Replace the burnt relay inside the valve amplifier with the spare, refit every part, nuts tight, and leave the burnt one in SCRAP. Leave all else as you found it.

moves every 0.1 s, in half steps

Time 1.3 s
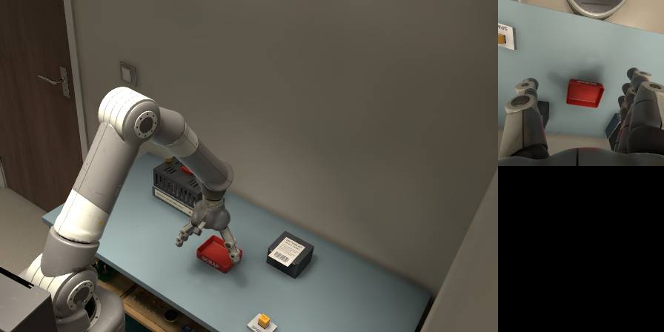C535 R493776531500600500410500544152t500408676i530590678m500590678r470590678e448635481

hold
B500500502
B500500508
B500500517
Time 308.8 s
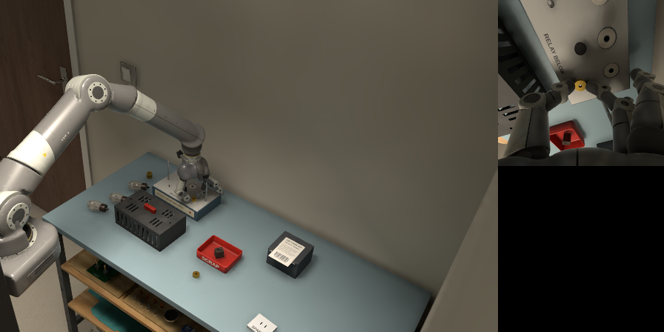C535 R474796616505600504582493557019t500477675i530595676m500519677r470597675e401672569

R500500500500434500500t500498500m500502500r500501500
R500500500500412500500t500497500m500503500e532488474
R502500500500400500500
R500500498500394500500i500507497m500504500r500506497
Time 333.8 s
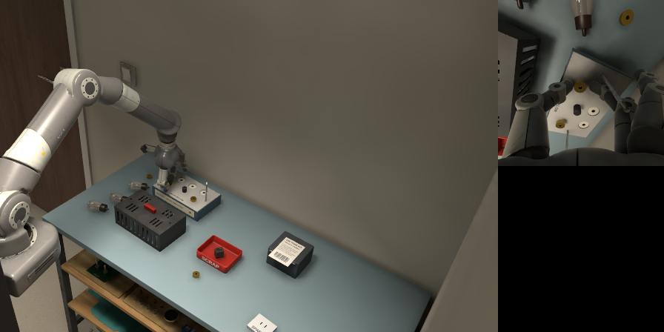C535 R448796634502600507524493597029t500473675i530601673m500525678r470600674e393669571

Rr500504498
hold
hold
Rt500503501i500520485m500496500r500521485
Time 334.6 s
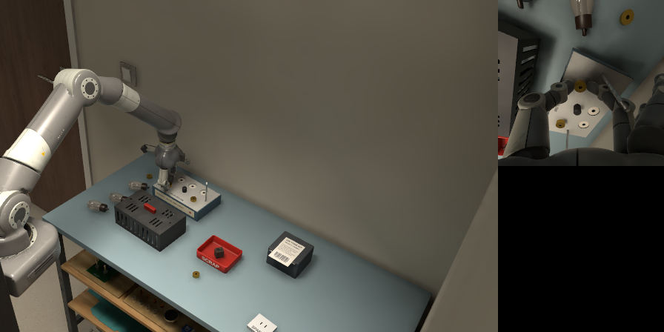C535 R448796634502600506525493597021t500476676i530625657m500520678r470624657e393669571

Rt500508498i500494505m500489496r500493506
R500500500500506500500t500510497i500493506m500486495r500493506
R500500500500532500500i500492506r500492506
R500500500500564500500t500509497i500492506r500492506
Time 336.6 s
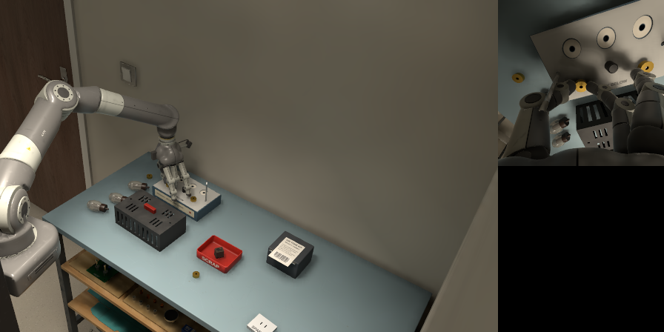C535 R449796634505600495559493420017t500479675i530595676m500519678r470595676e371690585

R496498497500460500500t500499500m500501500
R498498500500434500500t500498500m500502500
R500500500500410500500t500496500m500503500
R500500500498396500500t500496500m500503499
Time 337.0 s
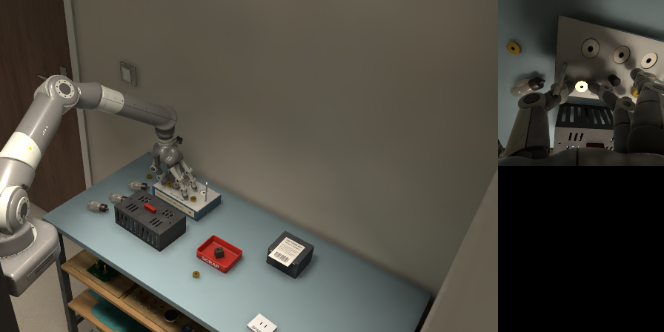C535 R448796634507600498592493463024t500476675i530595676m500523678r470595676e373684583

R500500498498392500500i500502499r500502499
R500500498500392500500t500497500i500505498m500502500r500505498
R500500498500392502500i500513493r500512494
R500500500500392502500r500511494
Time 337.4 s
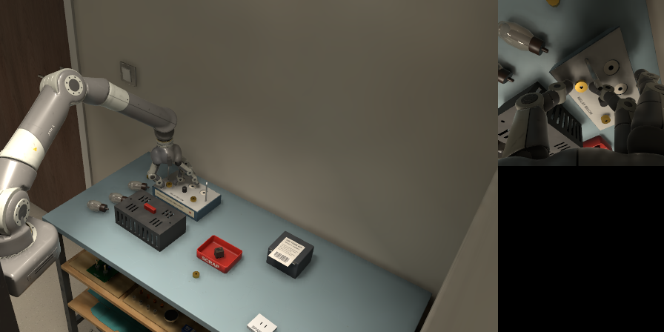C535 R448796634506600503590493543029t500473675i530603672m500525678r470603672e380675578

R502500500500392500500i500512493r500512493e542474475
R500500498500396500500t500499501i500507496
R500500500500408500500
R502500500500426500500
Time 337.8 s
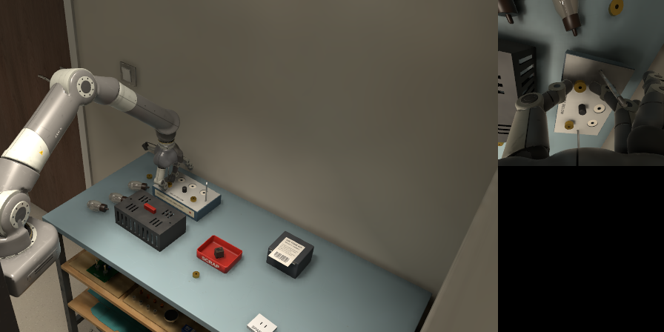C535 R448796635503600506536493593029t500472676i530612667m500525678r470612667e390670572

R502502500500458500500
Rt500499500
R500502500
hold
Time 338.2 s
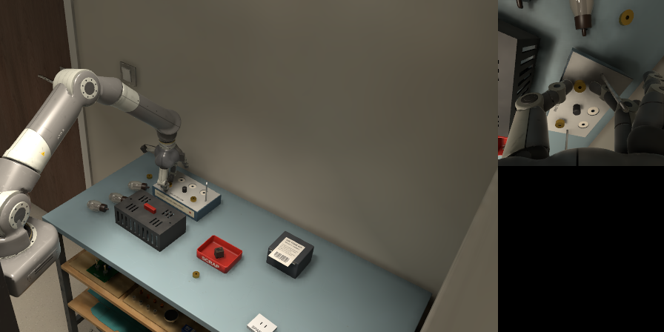C535 R448796635502600506525493597029t500473676i530612667m500525678r470612667e392669571

Rt500503500i500513490m500497500r500513490
Rt500504500m500496500
Rm500496500
Rt500504500m500496500
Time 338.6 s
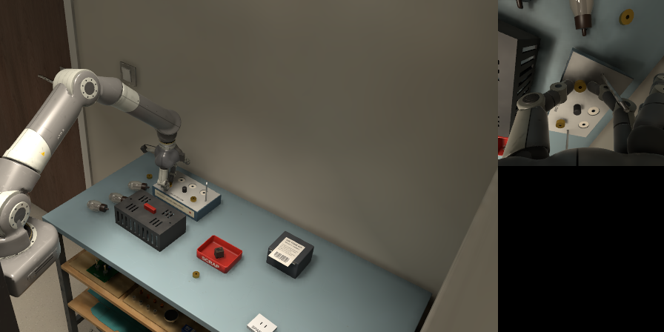C535 R448796634502600506525493597023t500475676i530624657m500521678r470624657e392669571

Rt500502499i500499500m500497499r500499500
Rt500505498i500495504m500493497r500494505
Rt500508497i500493506m500488495r500493506
Ri500492506m500489496r500492506
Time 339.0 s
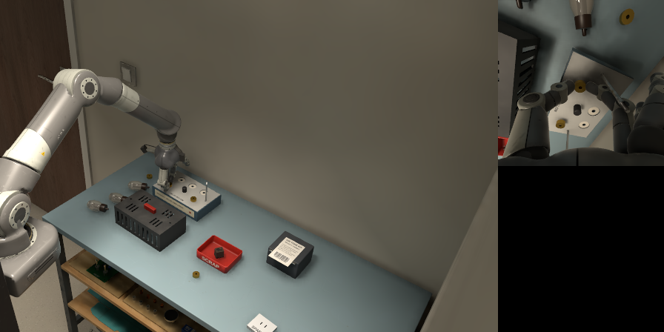C535 R448796634502600506525493597018t500477675i530619662m500518676r470619662e392670571

R500500500502504500500t500508498i500492506r500492506
R500500500500532500500i500492506r500492506
R500500500500564500500t500508498i500492505m500489497r500492505
R500500502500590500500i500492505r500492505
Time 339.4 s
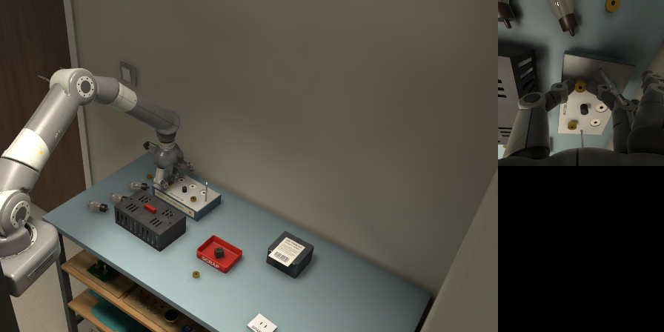C535 R448796634504600506556493583018t500477675i530609669m500518677r470608669e389670573

R500500500500604500500t500508497i500492505r500492505
R500500500500608500500t500509498i500492505m500488496r500492505e448530529
R500500500500610500500i500492504r500492504
R498500500500610498500
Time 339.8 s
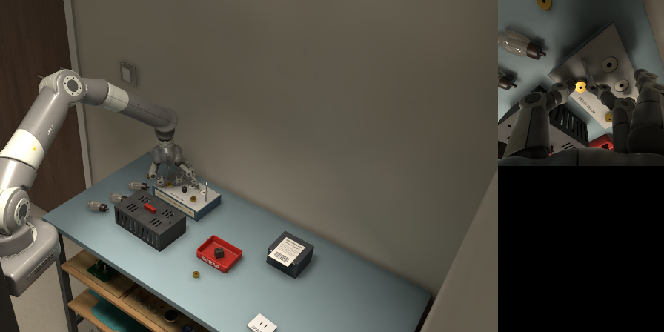C535 R448796634507600501599493514018t500478676i530599674m500519677r470599674e379677579

R500500500500610498500t500508497i500495502m500487495r500495502
R500502500500610500500
R500502500500606500500
R498500500500594500500
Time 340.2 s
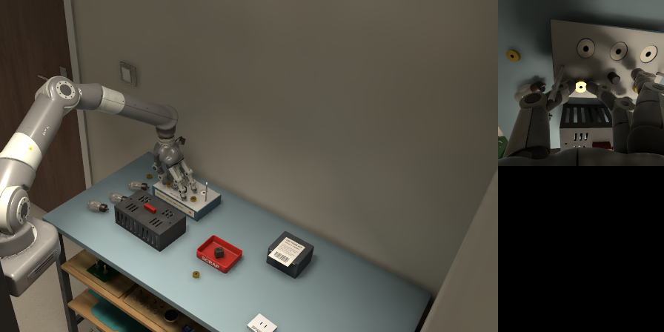C535 R449796634506600496578493437017t500478675i530596676m500519678r470596676e373686583

R498500498500576500500
R498500500500542500500
R498500500500514500500
hold
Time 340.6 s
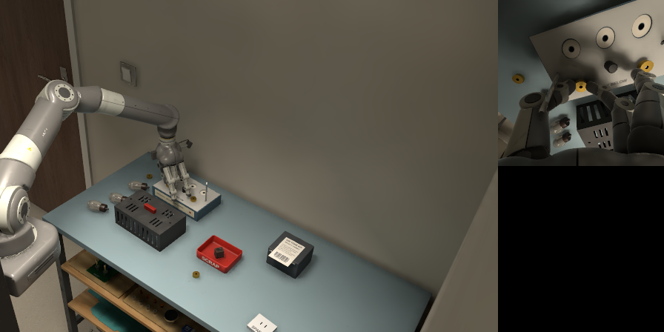C535 R449796634504600494557493418017t500478675i530596676m500519677r470596676e372689584

hold
R496500499500494500500t500506498m500490496
R496498499500484500500t500502499m500496499e496496499
R496498499500460502500t500499500m500501500
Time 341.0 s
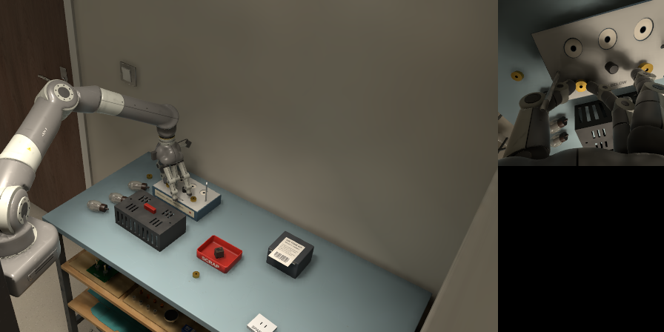C535 R448796634505600495564493423019t500478675i530596676m500520678r470596676e371689584

R498498500500434500500t500497500m500502500
R500500500500412500500t500496500m500502499
R500500498500396500500t500496500m500503500
R500500498500392500500m500502500e523458481
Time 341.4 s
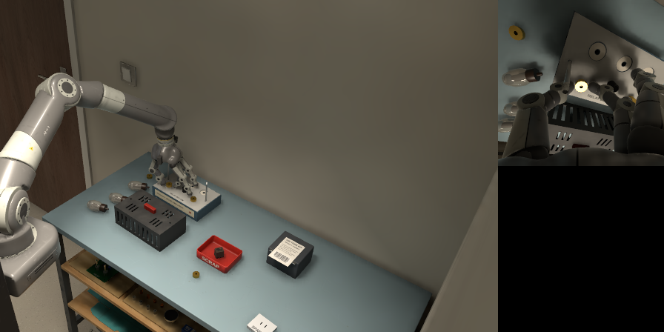C535 R448796634507600499598493483026t500475675i530596676m500524678r470595676e375682582

R500500500500392500500i500502499m500502500r500502499
R500500500500392500500t500498500i500510495r500510495
R500500498500392500500
R502500498500392500500i500510495r500510495
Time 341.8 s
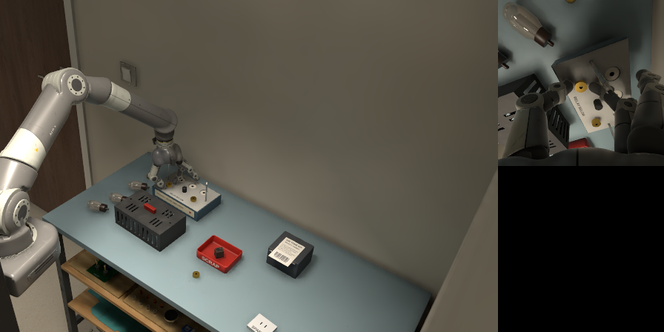C535 R448796634506600504579493561029t500473675i530604671m500525678r470604672e382673576

R502500500500394500500t500499501r500506497
R500500500500408500500i500507496r500507496e539486481
R500500498500428500500
R500502500500458500500r500503498
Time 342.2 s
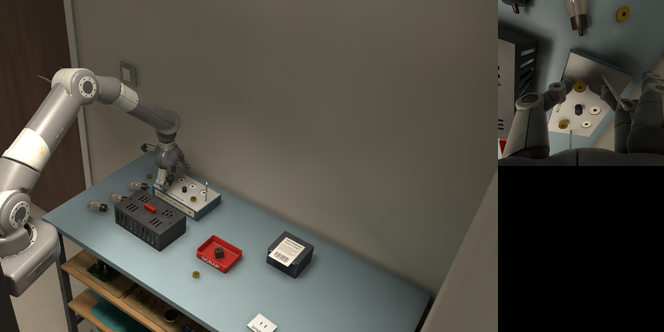C535 R448796634502600507527493596029t500473676i530612667m500525678r470612667e391669572

Rt500499500i500501499
hold
hold
Rt500504500i500513490m500496500r500512490
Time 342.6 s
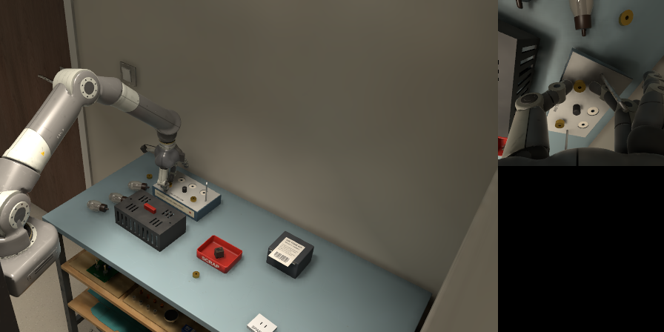C535 R448796635502600507525493597029t500473675i530613666m500525678r470613666e392669571

hold
Rm500496500
Rt500499500m500499500
Rt500502499i500500499m500496499r500499501
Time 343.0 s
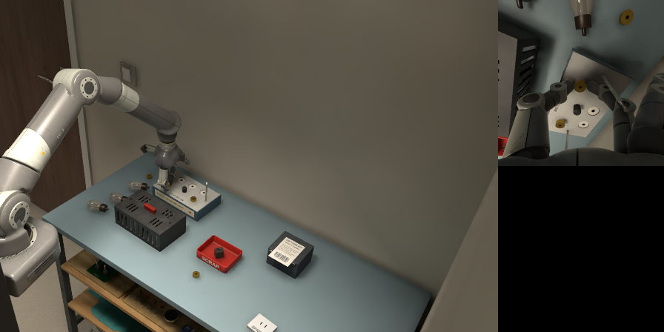C535 R448796634502600507525493597023t500475676i530623658m500521678r470624657e392669571

Rt500506498i500497503m500492497r500494505
Rt500509497i500493506m500488495r500493506
Ri500492506m500490496r500492506
R500500500500518500500t500509498i500491506m500489497r500492506
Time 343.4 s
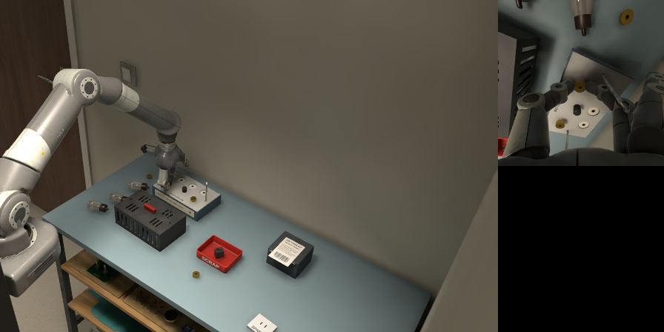C535 R448796634502600507527493596018t500476675i530614666m500518676r470616664e392670571

R500500500500548500500i500493505m500490497r500492506
R500500500500578500500i500492505r500492505
R500500500500598500500i500492505m500489496r500492505
R500500500500606500500r500492505
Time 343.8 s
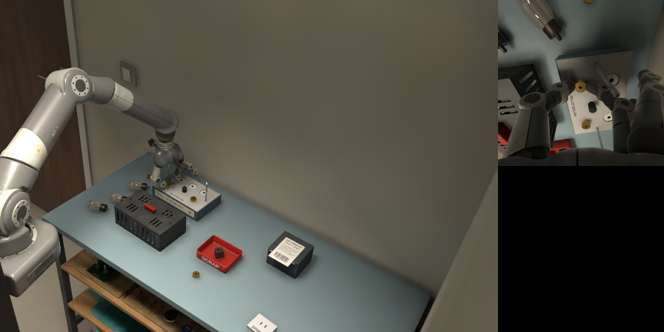C535 R448796634505600504578493562018t500477675i530605672m500518677r470606670e385672575

R500502500500610500500i500495503r500492505
R500502500500610500500i500496502r500492504e452540528
R500500500500608500500
R498500500500608500500
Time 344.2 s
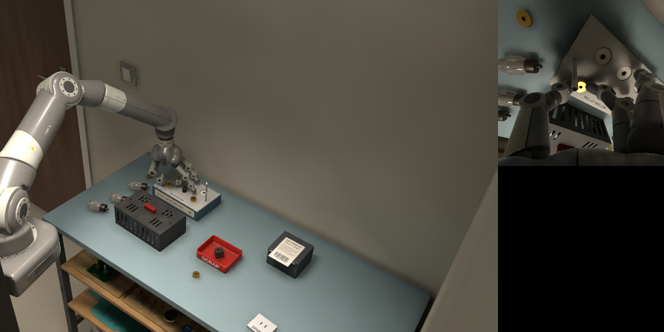C535 R449796635507600499598493483018t500478675i530600674m500519677r470597675e376680581

R498502500500610500500i500497501r500497501
R498500500500602500500
R498500500500586500500i500497501
R498500500500560500500i500497501
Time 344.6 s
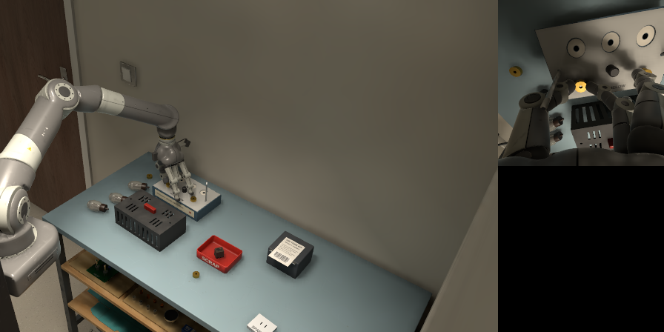C535 R449796634504600495563493422018t500478675i530597675m500519677r470595676e372688584

R496500499500526500500
hold
hold
R496500499500496500500t500505498m500491497
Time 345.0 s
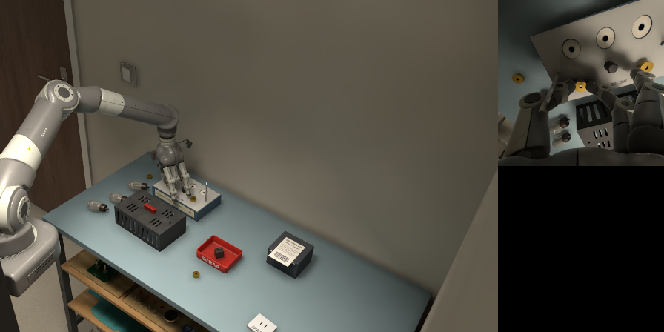C535 R449796634505600495558493419018t500478675i530595676m500519677r470595676e371690585

R496498499500486502500t500502499m500497499
R496498499500460502500t500499500m500501500
R498500500500434500500t500497500m500502500
R500500500500412500500t500496500m500503499e508470489
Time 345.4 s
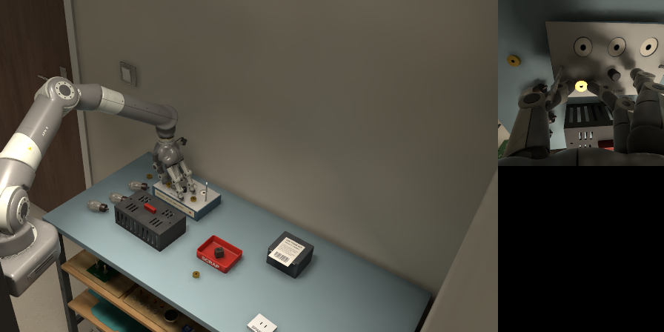C535 R448796634506600496583493445022t500476675i530595676m500522678r470595676e372686583

R500500500500396500500t500496500
R500500498500392500500m500501500
R500500498500392500500
R500500498500392500500i500506497r500505497
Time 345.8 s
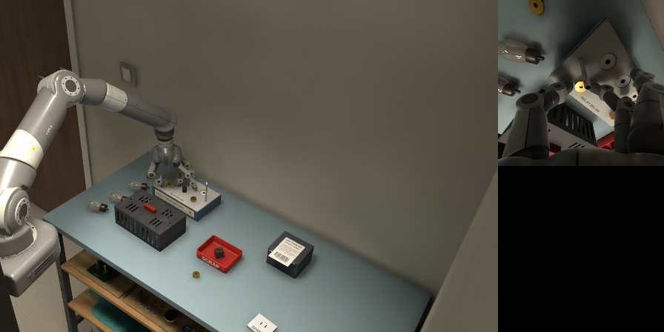C535 R448796634507600502597493524027t500474675i530595676m500524677r470595676e378678579

R500500500500392500500m500501500
R500500500500392500500t500499501i500509496r500509496
R502500500500396500500t500498501i500506497
R502500498500408500500e539486479
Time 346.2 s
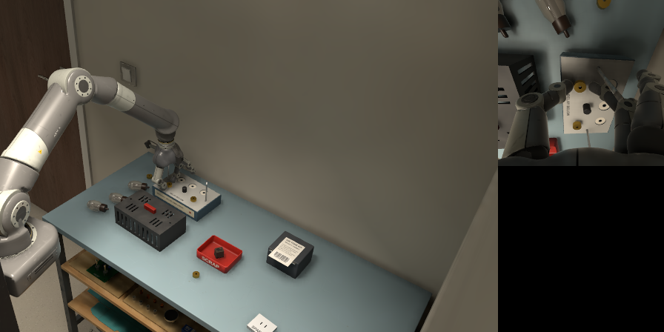C535 R448796635504600506550493586028t500473676i530604672m500525677r470605671e388671574

R500502498500426500500
R498502500500458500500
hold
hold
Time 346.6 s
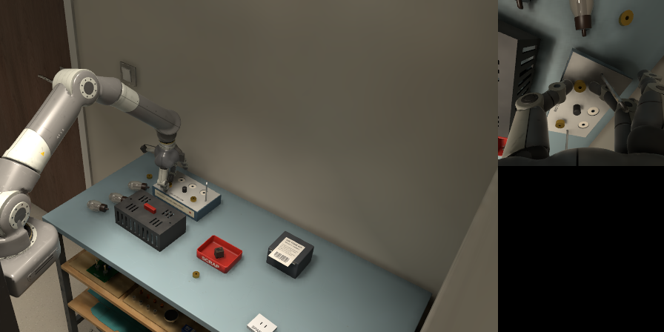C535 R448796635502600507525493597029t500473676i530605671m500525677r470605671e392669571

R502502500
Rt500503501i500520486m500498501r500520486
R502502500500500500500t500504500m500497501
Rt500505500m500496501
Rt500502499m500498499
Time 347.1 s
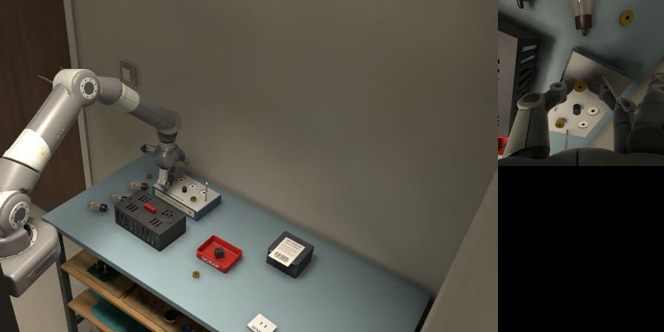C535 R448796634502600507524493597024t500475676i530623658m500522678r470623658e392670571

Rt500505499i500499500m500494498r500498501
Rt500508497i500495504m500490496r500494505
Rt500510497i500493506m500488496r500492506
Ri500492506r500492506
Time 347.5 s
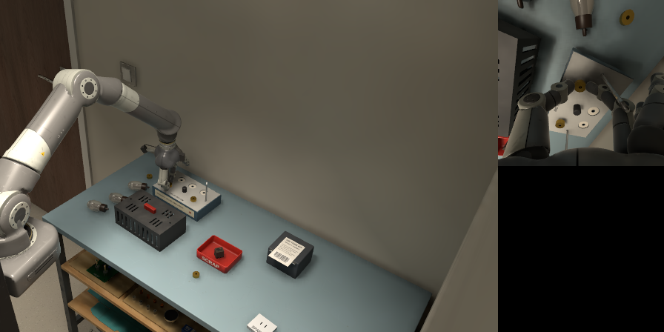C535 R448796634502600507524493597019t500476675i530620661m500518677r470619662e392670571

R500500500500506500500t500510497i500492506m500489496r500492506
R500500500500534500500i500492506r500492505
R500500500500566500500t500508498i500492505m500491497r500492505
R500500500500590500500t500507498i500492505m500492498r500492505
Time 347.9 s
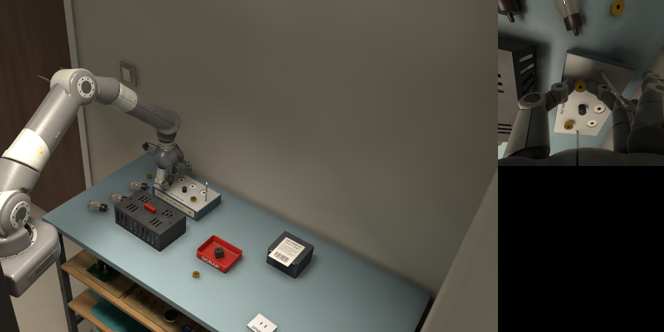C535 R448796634503600506548493587018t500477675i530610669m500519677r470609669e389671573

R500502500500604500500t500508498i500492505m500491497r500492505
R500502500500608500500t500508497i500492504m500488496r500492505
R500502500500610498500t500509497m500487495r500492504e450536530
R500502500500610498500i500496502
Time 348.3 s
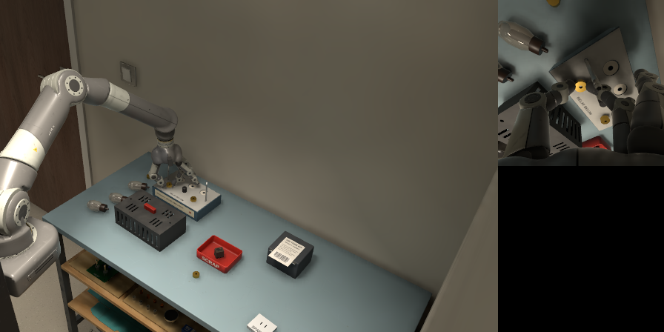C535 R448796634507600502597493524018t500478675i530599674m500519677r470599675e379677579

R500500500500610500500t500508497i500495502r500496502
R500500500500610500500
R500502498500606500500
R498500500500594500500
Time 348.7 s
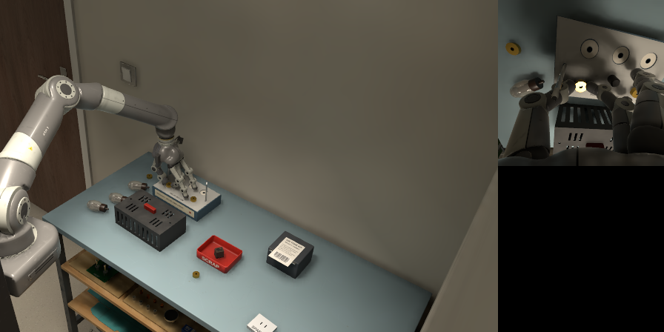C535 R449796634506600496583493444018t500478675i530595676m500519677r470595676e373686583

R498500500500576500500
R498502500500542500500e491522507
R498500500500514500500
hold
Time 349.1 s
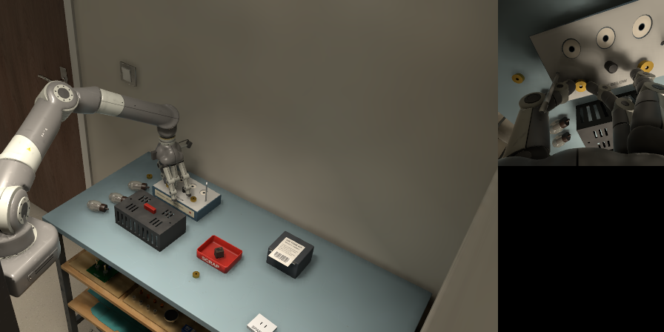C535 R449796634504600494557493418018t500478675i530595676m500519677r470595676e371690585

hold
R496500499500494500500t500506498m500490497
R496498499500486500500t500502499m500497499
R498498500500460500500t500499500m500501500
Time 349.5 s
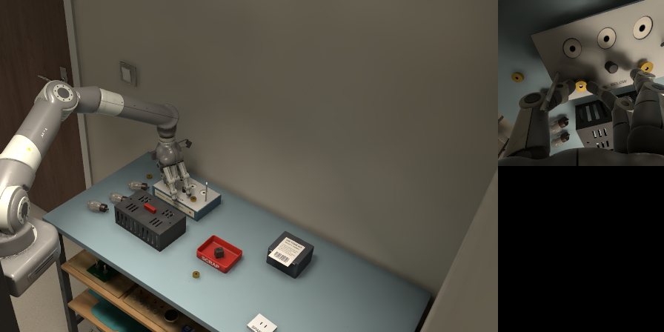C535 R448796634505600494560493421018t500478675i530595676m500520678r470595676e371690585

R498500498500434502500t500497500m500502500
R500500498500412502500t500496500m500502499
R500500500500396500500t500496500m500503500
R500500500500392500500m500502500
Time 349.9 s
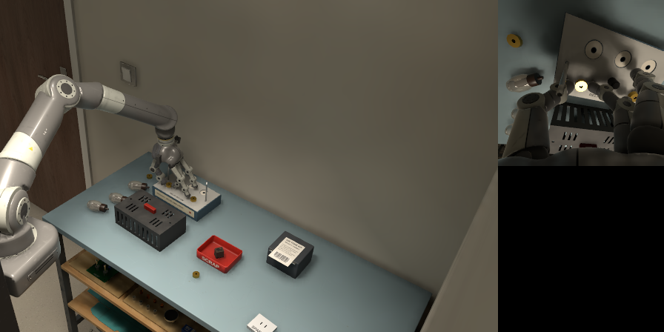C535 R448796634507600498596493472024t500475675i530595676m500523677r470595676e374682582

R500500500500392500500e527460479
R502500498500392500500
R500500500500392500500
R500500498500392500500
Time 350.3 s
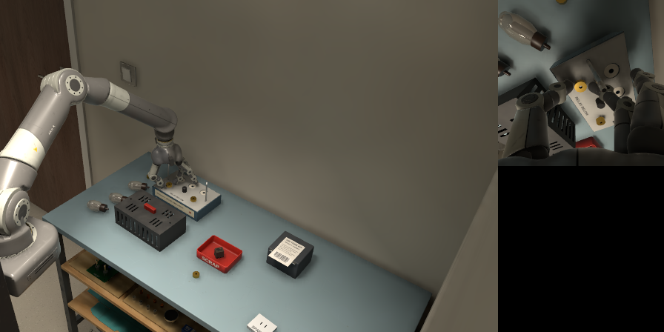C535 R448796635506600503585493552027t500474675i530595676m500524677r470595676e382674577

R500500498500394500500
R500500500500408502500
R500500500500428502500e532494484
R502500500500458500500i500512494m500501500r500512493
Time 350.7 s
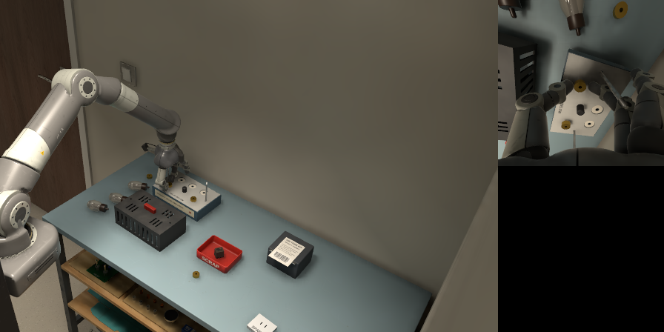C535 R448796634502600506531493595027t500474675i530595676m500524677r470595676e391670572

R500500500t500499500i500516491r500517491
Ri500515492m500501500r500515492
Ri500508495
Rt500499501
